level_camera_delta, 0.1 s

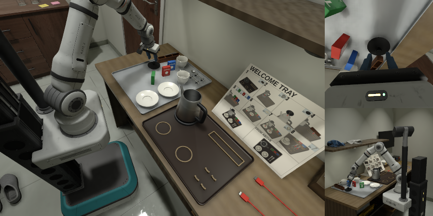R -28 604 947, 17 94 29, -86 1 50, 40. Base. Camera 682, 4 76 65, 100 -6 0

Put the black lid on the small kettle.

R500501501500500500500 B500500500
